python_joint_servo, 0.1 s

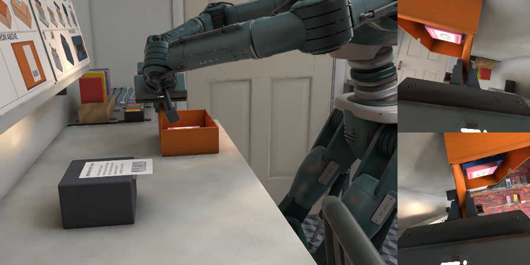R joints 79 42 -98 82 -40 45 -77, 528 -79 115, 4 81 -58, -100 5 0, 9. L joints 75 35 -90 73 135 -55 102, 536 52 113, -5 -81 -58, 100 -6 0, 8. Torso joints 392. Base. Camera 612 1005 302, -17 -95 -26, -98 18 -3
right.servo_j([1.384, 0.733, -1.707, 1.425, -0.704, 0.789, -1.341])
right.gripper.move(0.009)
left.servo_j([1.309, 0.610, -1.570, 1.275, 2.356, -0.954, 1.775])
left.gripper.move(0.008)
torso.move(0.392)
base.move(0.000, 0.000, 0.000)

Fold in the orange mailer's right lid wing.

right.servo_j([1.385, 0.734, -1.713, 1.436, -0.710, 0.771, -1.327])
right.gripper.move(0.000)
left.servo_j([1.309, 0.612, -1.571, 1.281, 2.356, -0.944, 1.786])
left.gripper.move(0.000)
